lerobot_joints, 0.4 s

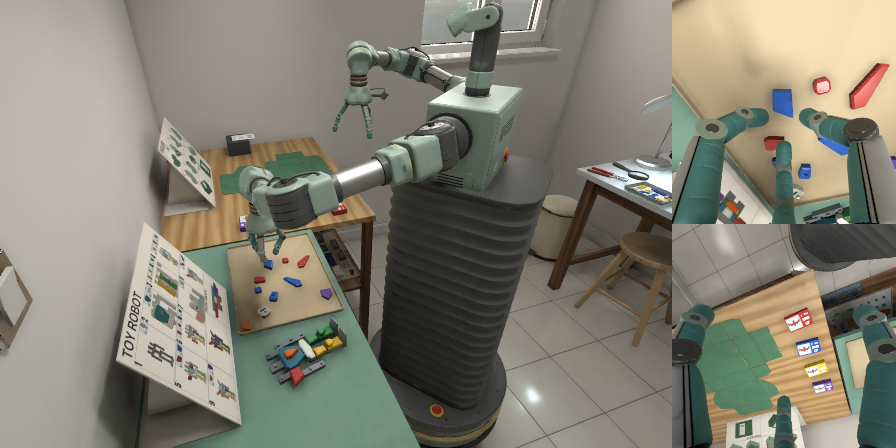R joints 102 29 -82 108 -119 124 128, 442 -102 309, 0 0 -100, 0 100 0, 142, tips 0 -82 147, 71 41 147, -71 41 147. L joints 74 64 -90 98 -126 92 -110, 461 398 61, -1 0 -100, -48 -88 0, 37, tips 0 26 147, 23 -13 147, -23 -13 147. Torso joints 395. Base. Camera -230 1049 748, 47 -70 -54, -83 -55 -1
{"right_j1.pos": 102.1, "right_j2.pos": 29.0, "right_j3.pos": -82.0, "right_j4.pos": 108.2, "right_j5.pos": -118.6, "right_j6.pos": 123.8, "right_j7.pos": 128.1, "right_grip.pos": 100, "right_thumb_x.pos": 0.0, "right_thumb_y.pos": -81.8, "right_thumb_z.pos": 146.7, "right_index_x.pos": 70.7, "right_index_y.pos": 40.8, "right_index_z.pos": 146.7, "right_middle_x.pos": -70.7, "right_middle_y.pos": 40.8, "right_middle_z.pos": 146.7, "left_j1.pos": 74.0, "left_j2.pos": 63.8, "left_j3.pos": -90.0, "left_j4.pos": 98.4, "left_j5.pos": -126.5, "left_j6.pos": 91.9, "left_j7.pos": -110.1, "left_grip.pos": 26, "left_thumb_x.pos": 0.0, "left_thumb_y.pos": 26.4, "left_thumb_z.pos": 146.7, "left_index_x.pos": 22.6, "left_index_y.pos": -13.4, "left_index_z.pos": 146.8, "left_middle_x.pos": -23.1, "left_middle_y.pos": -13.4, "left_middle_z.pos": 146.7, "t1.pos": 395.3, "forward.pos": 0.0, "left.pos": 0.0, "turn_left.pos": 0.0}

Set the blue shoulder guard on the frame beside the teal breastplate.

{"right_j1.pos": 102.1, "right_j2.pos": 29.0, "right_j3.pos": -82.0, "right_j4.pos": 108.2, "right_j5.pos": -118.6, "right_j6.pos": 123.8, "right_j7.pos": 128.2, "right_grip.pos": 100, "right_thumb_x.pos": 0.0, "right_thumb_y.pos": -81.8, "right_thumb_z.pos": 146.7, "right_index_x.pos": 70.7, "right_index_y.pos": 40.8, "right_index_z.pos": 146.8, "right_middle_x.pos": -70.7, "right_middle_y.pos": 40.8, "right_middle_z.pos": 146.8, "left_j1.pos": 72.4, "left_j2.pos": 61.7, "left_j3.pos": -90.1, "left_j4.pos": 96.5, "left_j5.pos": -126.9, "left_j6.pos": 89.7, "left_j7.pos": -109.8, "left_grip.pos": 26, "left_thumb_x.pos": 0.0, "left_thumb_y.pos": 26.4, "left_thumb_z.pos": 146.8, "left_index_x.pos": 22.5, "left_index_y.pos": -13.6, "left_index_z.pos": 146.8, "left_middle_x.pos": -23.0, "left_middle_y.pos": -13.5, "left_middle_z.pos": 146.8, "t1.pos": 395.4, "forward.pos": 0.0, "left.pos": 0.0, "turn_left.pos": 0.0}
